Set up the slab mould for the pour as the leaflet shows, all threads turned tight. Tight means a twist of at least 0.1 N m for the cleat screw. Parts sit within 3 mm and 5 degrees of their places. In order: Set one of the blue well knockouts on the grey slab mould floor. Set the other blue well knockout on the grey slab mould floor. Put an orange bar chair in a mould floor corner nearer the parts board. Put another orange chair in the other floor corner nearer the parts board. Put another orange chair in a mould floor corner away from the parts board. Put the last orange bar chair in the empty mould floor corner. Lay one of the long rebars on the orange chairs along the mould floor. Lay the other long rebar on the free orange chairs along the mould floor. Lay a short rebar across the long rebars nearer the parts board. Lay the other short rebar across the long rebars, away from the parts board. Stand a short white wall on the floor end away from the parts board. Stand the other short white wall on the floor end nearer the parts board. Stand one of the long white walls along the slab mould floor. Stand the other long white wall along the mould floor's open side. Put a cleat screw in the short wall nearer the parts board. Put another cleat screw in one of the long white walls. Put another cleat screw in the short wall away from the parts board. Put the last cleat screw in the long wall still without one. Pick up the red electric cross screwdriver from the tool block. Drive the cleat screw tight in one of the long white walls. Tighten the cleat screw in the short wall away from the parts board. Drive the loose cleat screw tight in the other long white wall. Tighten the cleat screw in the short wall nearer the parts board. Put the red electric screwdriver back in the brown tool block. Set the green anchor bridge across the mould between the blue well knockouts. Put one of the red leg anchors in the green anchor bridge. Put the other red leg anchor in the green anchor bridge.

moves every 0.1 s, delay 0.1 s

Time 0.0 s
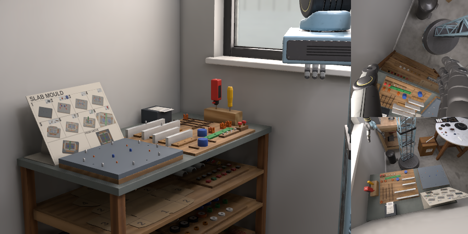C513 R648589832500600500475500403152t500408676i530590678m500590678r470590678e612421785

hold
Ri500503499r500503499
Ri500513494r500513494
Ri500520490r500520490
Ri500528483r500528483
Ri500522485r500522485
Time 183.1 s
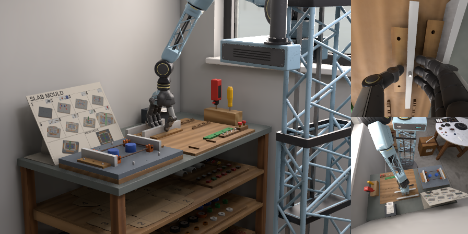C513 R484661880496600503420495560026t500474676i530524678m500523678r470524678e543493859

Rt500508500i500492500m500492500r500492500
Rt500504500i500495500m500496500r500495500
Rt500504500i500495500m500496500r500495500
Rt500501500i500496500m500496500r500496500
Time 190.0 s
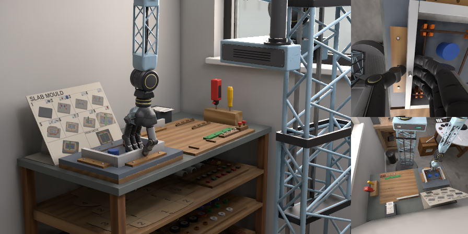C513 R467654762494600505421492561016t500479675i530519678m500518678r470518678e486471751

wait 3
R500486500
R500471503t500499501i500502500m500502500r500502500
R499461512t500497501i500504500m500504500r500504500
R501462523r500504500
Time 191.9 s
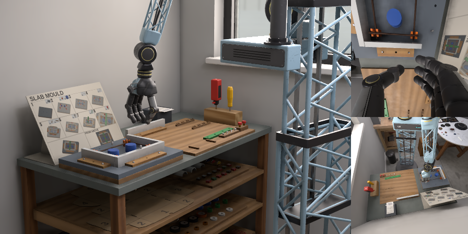C513 R466636822496600504421494561025t500475676i530523678m500523678r470523678e514461819

R500499557
R499499557500500500500
R499500556
R499500556500500500500
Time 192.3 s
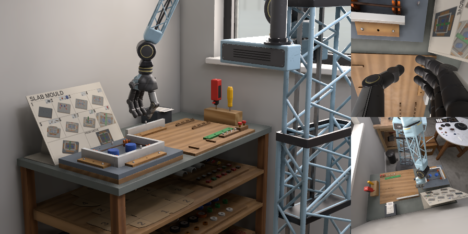C513 R465636845496600503421495561025t500475676i530523678m500523678r470523678e526467837

R500502556
R500504555500500500500e522524528
R500510550e517528525
R500515544e511530520
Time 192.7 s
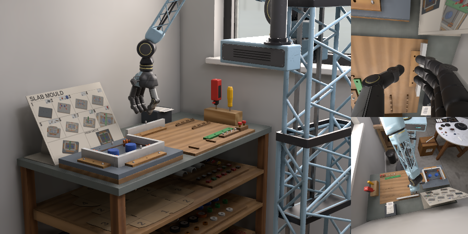C513 R465637867496600503421496561025t500475676i530523678m500523678r470523678e536476849

R499521536e506531515
R499524531
R500525525
R500522519
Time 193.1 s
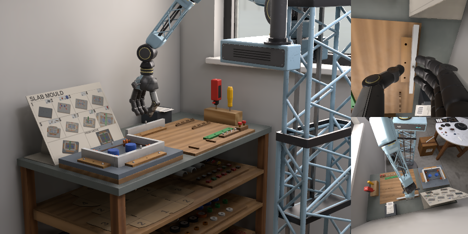C513 R465645883497600502421496561025t500475676i530523678m500523678r470523678e540489857

R500513510
R500505503
hold
hold
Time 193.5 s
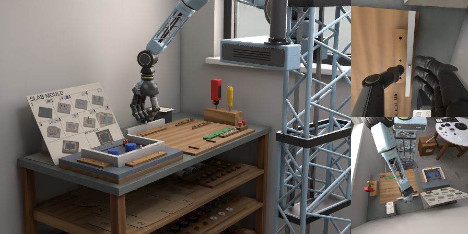C513 R465651889496600502421496561025t500475676i530523678m500523678r470523678e540496858

hold
R500510500
R499521500
R500526500
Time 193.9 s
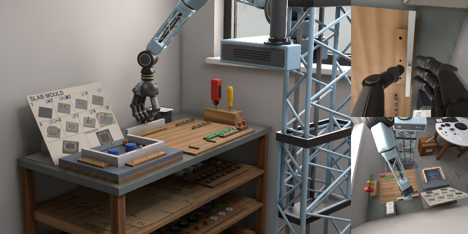C513 R465652889496600503421495561025t500475676i530523678m500523678r470523678e539497858

R499522501
R500512500
R500504499
hold
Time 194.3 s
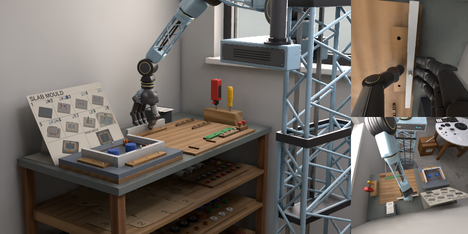C513 R465661889496600502421496561025t500475676i530523678m500523678r470523678e537504858

Rt500501500i500498500m500499500r500498500
R500500500t500505500i500495500m500495500r500495500
Rt500508500m500492500
Rt500504500i500495500m500496500r500495500
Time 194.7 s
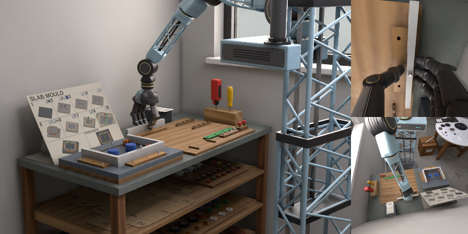C513 R464661889496600503421495561020t500477676i530520678m500521678r470521678e537504858

Rt500504500i500495500m500495500r500495500
Rt500499500i500495500m500501500r500495500
Rt500510496i500496498m500495498r500496498
Rt500521491i500492496m500490496r500491496
R500498500t500529485i500488494m500486494r500488494
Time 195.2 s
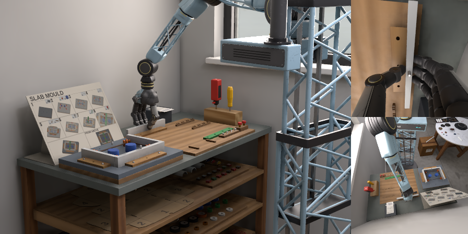C513 R464661889496600503421495561014t500480676i530516678m500517678r470516678e537504858

R500490500t500527487i500487495r500487495
R500482500i500486494m500485494r500486494e505487501
R500477500e506484501
R501479500e505484500
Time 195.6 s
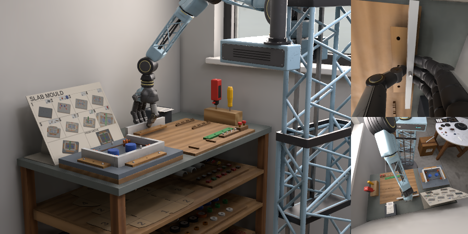C513 R464658889496600503421495561010t500483675i530516677m500516677r470516678e538501858

R501487501e502491500
R500495500e501497500
Re499501500
hold
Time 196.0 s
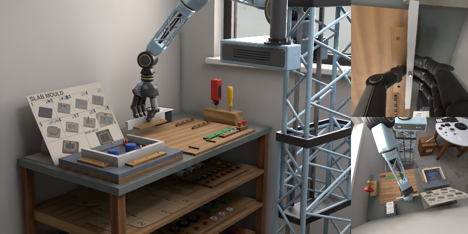C513 R464652889496600503421495561010t500483675i530516677m500516677r470516677e539497858

R500496500
R501484500
R500469501
R500454501e512466497
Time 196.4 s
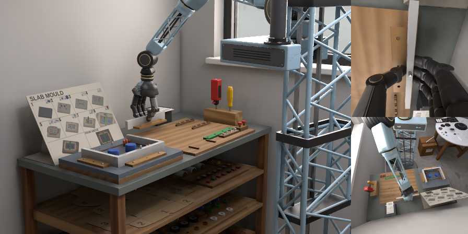C513 R464650888496600503421495561010t500483675i530516677m500516677r470516677e539495858

R500446499e514462496
R500442499e515461495
R500442498e514462493
R496445491e511463490
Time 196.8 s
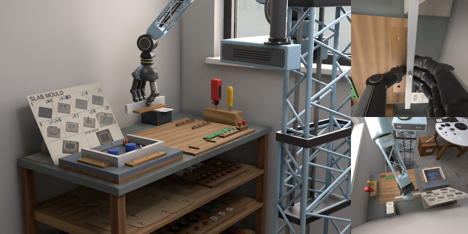C513 R464630888496600503421495561010t500483675i530516677m500516677r470516677e544480856

R492451480e504465486
R485467465e494472482
R481483454e485480480
R480495450499495499500e482489482
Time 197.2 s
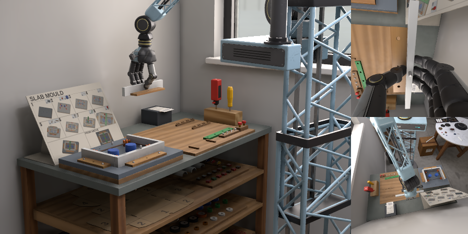C513 R461611881496600503421495561010t500483675i530516677m500516677r470516677e547465850

R482497454500489499500e485493486
R487499463500484500500
R490499473500482500500
R492500481499481500500
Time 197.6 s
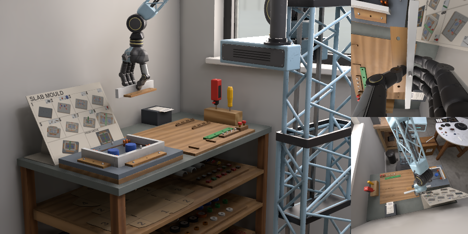C513 R454610862496600503413495550010t500483675i530516677m500516677r470516677e540462844

R493500483499480500500
R494499484499480500500
R494499484500480500500
R494499484500480501500
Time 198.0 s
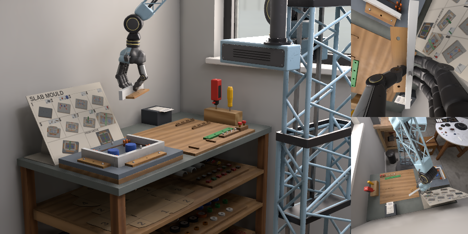C513 R451610855496600501403496524010t500483675i530516677m500516677r470516677e540463845

R494500485500480501500
R494499485500480500500e501507505
R494499484500480500500
R494499484500480500500
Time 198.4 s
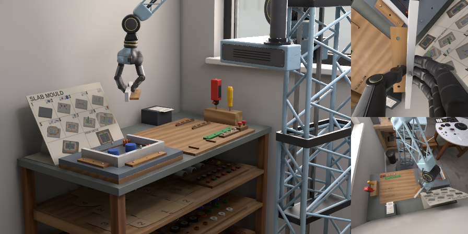C513 R448610849495600500400495495010t500483675i530516677m500516677r470516677e540465846

R494500484500480500500
R493499483500481500500
R494500484500481500500
R494499484500480500500
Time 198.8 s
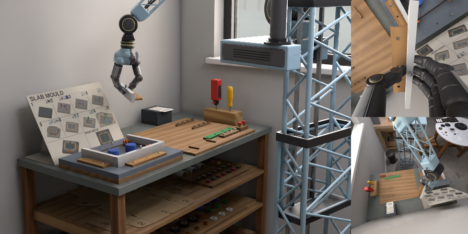C513 R446610842495600498406495467010t500483675i530516677m500516677r470516677e539467847

R494499484500480500500e499510505
R494499484499480501500e499510505
R494500485499480500500e499509504
R493499485500480500500e496508501
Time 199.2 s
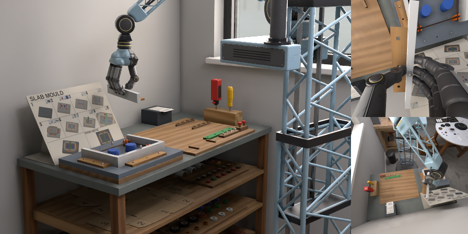C513 R443610835496600496419494442010t500483675i530516677m500516677r470516677e538471848

R493499484500480500500e495508501
R494500483500480500500e495508501
R494499484500481500500
R494500484500481500500
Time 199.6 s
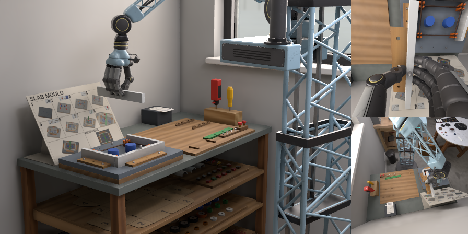C513 R440610828497600495442494419010t500483675i530516677m500516677r470516677e536475848

R494499484500480500500
R494500484500480500500
R494499484500480500500
R493499484500480500500e494510500
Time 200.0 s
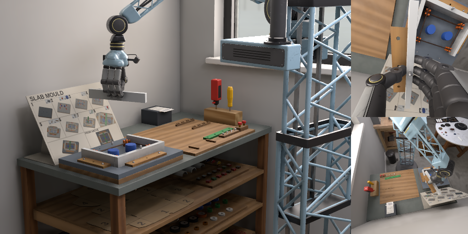C513 R438610822499600494464494407010t500483675i530516677m500516677r470516677e534477848

R493499484500480500500
R494500484500480500500
R493499484500480500500
R494499484500480500500
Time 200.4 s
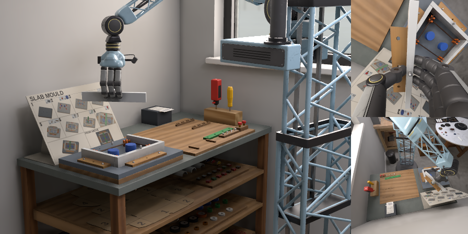C513 R435610815501600494492494401010t500483675i530516677m500516677r470516677e531481847

R494499484500481500500
R494500484500481500500e493510498
R494500484500480500500
R494500484500480500500
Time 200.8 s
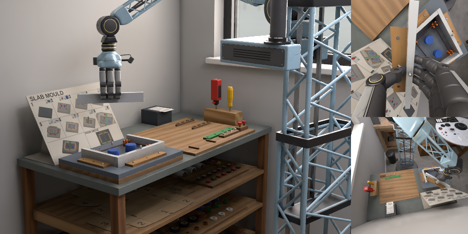C513 R433609809502600494520493402010t500483675i530516677m500516677r470516677e527484846

R493499483500480500500
R493500483500480500500
R494501484500480500500
R494503485500480500500e490511495
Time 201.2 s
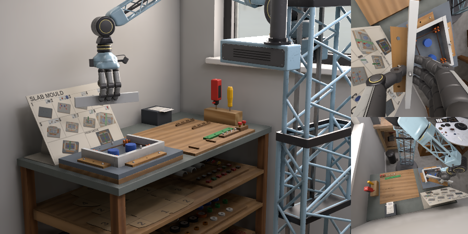C513 R430610802504600494547493412010t500483675i530516677m500516677r470516677e523487844

R494507484500481500500e489514495
R494517484500481500500e487518494
R495525485500483500500e486520493
R496533489500487500500e487524494
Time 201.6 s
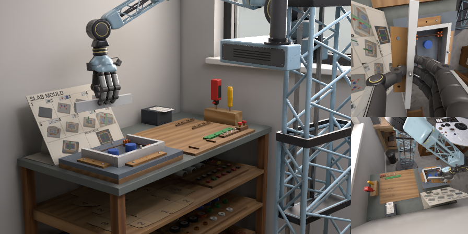C513 R427613796506600495570493429010t500483675i530516677m500516677r470516677e518492841

R498537494500492500500e488526495
R499540497e491527497
R500540500
R501540500
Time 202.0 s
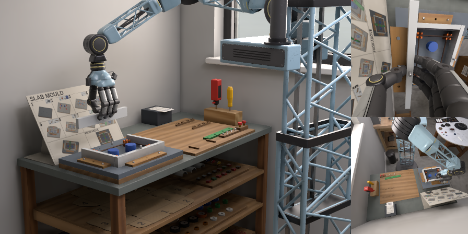C513 R426628793507600496579492439010t500483675i530516677m500516677r470516677e513503839

R500538500
R500535500e495523497
R500529500e497520498
R501517500e497512498
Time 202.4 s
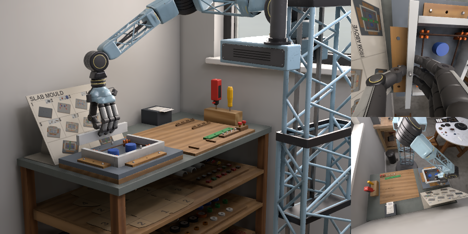C513 R426644792507600496578492439010t500483675i530516677m500516677r470516677e510513837

R501505500e501504501
R500499500e501500501
hold
R500499500
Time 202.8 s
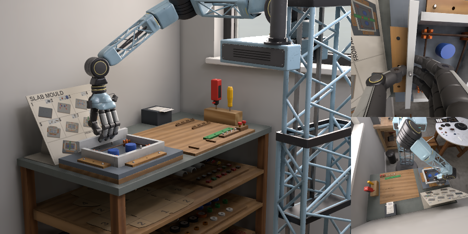C513 R426649793507600496578492438010t500483675i530516677m500516677r470516677e510517837

R501500497500499500500
R503501494
R503502493500498499500
R503502493
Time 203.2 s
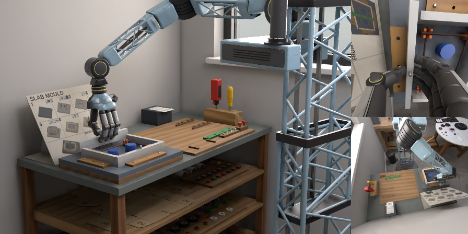C513 R427649791507600496579492439010t500483675i530516677m500516677r470516677e509517837

R502502495
R501503498
R500505500
R500508500
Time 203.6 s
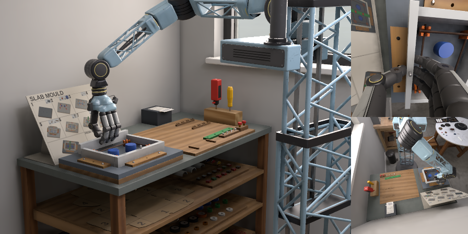C513 R427651790508600496580492440010t500483675i530516677m500516677r470516677e508517836

R500509500
R500509500
R500505500
hold
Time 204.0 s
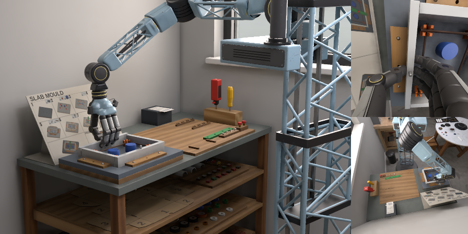C513 R427654790508600496580491440010t500483675i530516677m500516677r470516677e508520835

hold
R500500500t500513495i500493497m500492497r500493497
Rt500501500i500499500m500499500r500499500
Rt500499500i500501500m500501500r500501500
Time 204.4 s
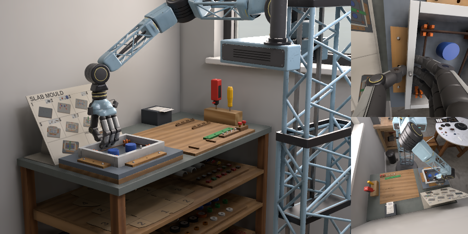C513 R427655790508600496580492440010t500483675i530517678m500516677r470516677e508520835

hold
Rt500500499i500501500m500501500r500501500
Rt500499500
Rt500499500i500502500m500502500r500502500
hold
Ri500501500m500501500r500501500
R501500500
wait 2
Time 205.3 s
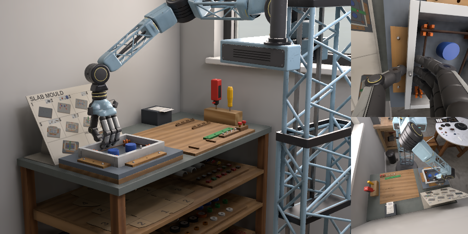C513 R427655790508600496580492440017t500480675i530520678m500519678r470519678e508520835

hold
R500492500
R500484500
R500480500t500500499e503489506
R501483500t500499500r500501500
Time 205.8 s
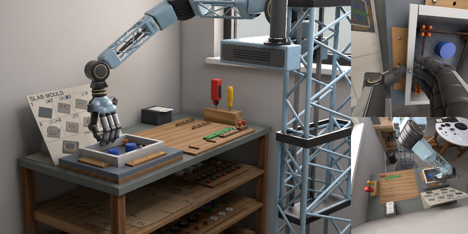C513 R427651790508600496580492440017t500480675i530520678m500519678r470519678e508518835

R500490500t500498500i500501500m500501500
Rt500498501
Rt500498501r500501500
hold
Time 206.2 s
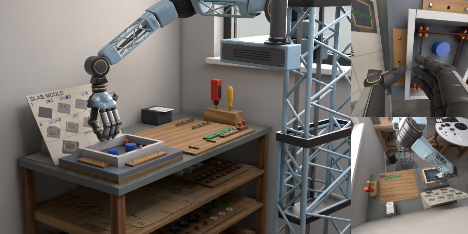C513 R427647790508600496580492440019t500478676i530521678m500520678r470520678e509515837

Rt500498501i500501500m500501501r500502500
Rt500489504i500515504m500511503r500515504
Rt500469507i500548505m500533506r500547505
Rt500445504i500578494m500550504r500578494
Rt500445498i500583477m500557497r500583478
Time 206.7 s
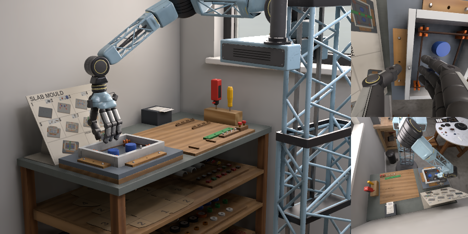C513 R427647790508600496580492440057t500460681i530550684m500541683r470550684e509515837

Rt500455493i500557475m500540494r500558475
Rt500476493r500528482
Rt500488495i500512491r500510492
Rt500495498r500504496
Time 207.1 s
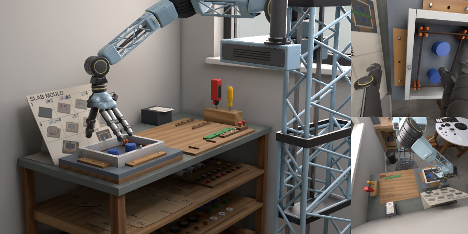C513 R427647790508600496580492440152t500411677i530621660m500589679r470621660e509515837

R501499501t500499499m500500499
R506496504500501500500t500504500m500496500
R512493507500502500500t500508500m500492500
R517492510500503501500t500510500m500490500
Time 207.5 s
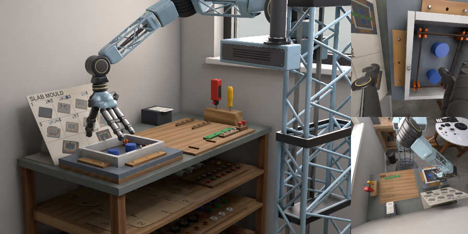C513 R429646791508600496579492439152t500411676i530625657m500587678r470620661e510514837

R520494511499503501500t500510499m500490499
R524497513499504501500t500509499m500490499
R527499516500505501500t500507500m500490500e523491520
R529500517500506501500t500506500m500490500e524491520
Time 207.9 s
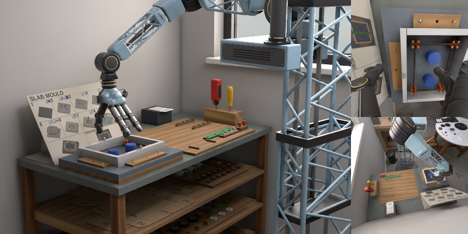C513 R437644795506600496576493435127t500423676i530625657m500573678r470620661e516509843

R529500517500507501500t500506500m500489500e523490518
R529500517500507501500t500507500m500489500
R529501517500506501500t500508500m500489500
R529500517499506501500t500508500m500489500
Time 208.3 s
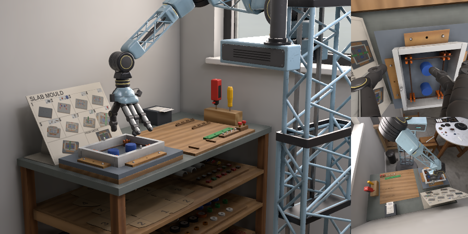C513 R449645802503600496570495428107t500430676i530625657m500560678r470620661e525504850

R529500518499506501500t500509500m500488500e525491516
R529501517500506501500t500509499m500488495e524493515
R529500517500506501500t500509500m500488490
R529500516500506501500t500509500m500489486
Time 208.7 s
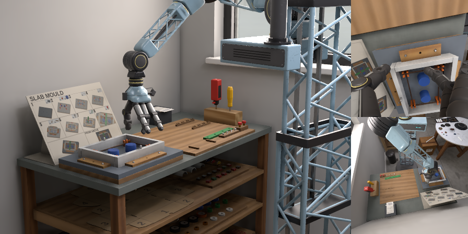C513 R461645809501600495563496423082t500439676i530625657m500545675r470620661e535500856

R530500517500507501500t500509500m500490487
R529501517500507501500t500509499m500490492e525492512
R529500517500506501500t500510494m500490496e528493513
R529501517500506501500t500511489m500491499
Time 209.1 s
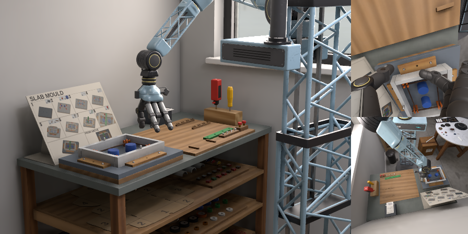C513 R473645816498600495555497417059t500449676i530625657m500531661r470620661e545495861

R529501517500506501500t500511485m500490499
R529500517499506501500t500510487m500495500
R529500518500506501500t500510492m500495500e527494509
R530500518500507501500t500508496m500496500
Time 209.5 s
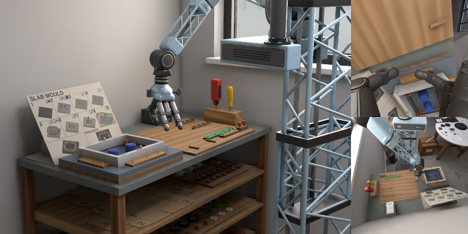C513 R485645823496600495548497412034t500464660i530625657m500522660r470620661e556492865

R529501516500506501500t500506499m500497500
R528501517500506501500t500505501e527493507
R529501516500506501500t500506501e528495507
R530500518500507501500t500505500e531495507
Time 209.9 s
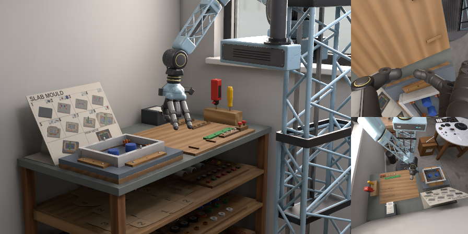C513 R497645830494600496540498408024t500472658i530625657m500519660r470620661e567489868

R530500517500506501500t500505500e531494506
R529500517500506501500t500505500e531495505
R529501517500506501500t500502499i500499501m500495498r500504497
R529501517500507502500t500501500i500499500m500499500r500505496
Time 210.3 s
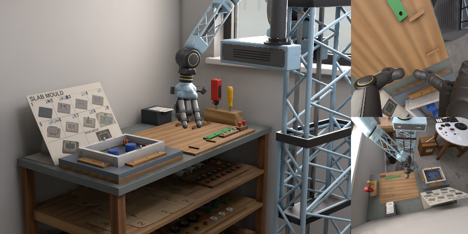C513 R509645837492600496532499405018t500477658i530625657m500519660r470620661e580487871

R529500517500507502500t500501499m500499499
R529500517500506501500t500502500i500501499m500502501e531496502
R530501517500506501500i500503497e532497502
R530501517500506501500i500503497e533498501
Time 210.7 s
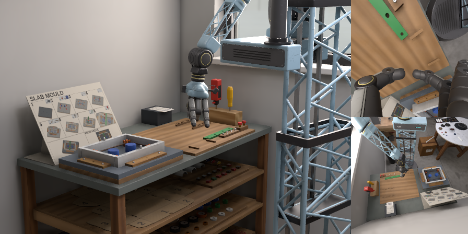C513 R521646844489599497523500403016t500478658i530621661m500517660r470623658e592485872

R530500517500506501500i500505496e533497500
R529500516500506501500
R529501517500507501500i500505496
R529502517500507501500i500504496
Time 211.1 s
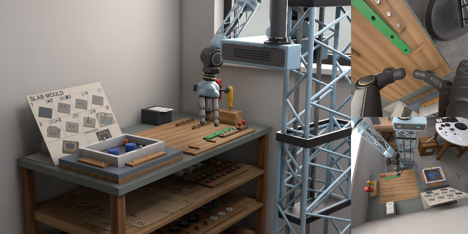C513 R533646851487599498514500401015t500479658i530622659m500518660r470623658e606484872

R529502517500506502500i500502498
R527503516500505501500e530501497
R525505515500505501500e527503497
R523509513500504501500
